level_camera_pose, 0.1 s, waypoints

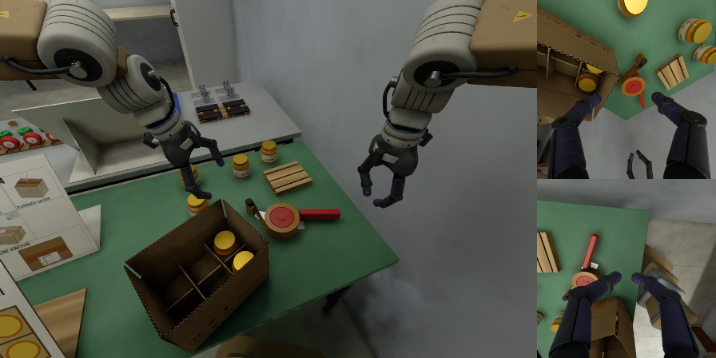R 227 372 304, 3 100 -4, 39 -5 -92, 14, tips 0 -16 146, 0 15 147. L -126 363 351, 33 94 10, 20 -18 96, 74, tips 0 45 146, 0 -45 146. Base. Camera 626, 0 72 69, 100 0 0
R557593326503600496539495408014t500500500i500500500 L468591338533594510520482596074t500500500i500500500 B500500500

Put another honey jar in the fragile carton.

L457594354524596514552475582074i500499500
